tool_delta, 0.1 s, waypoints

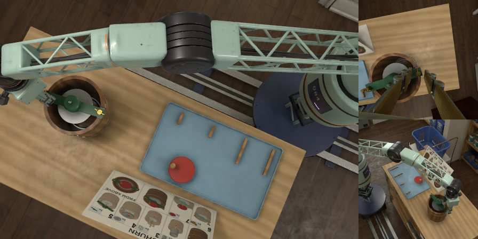R -440 1270 266, 0 100 0, -73 0 68, 44. Base. Camera 1506, 1 99 14, 100 -1 0

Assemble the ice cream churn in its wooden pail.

R500500492500500499500 B500500500
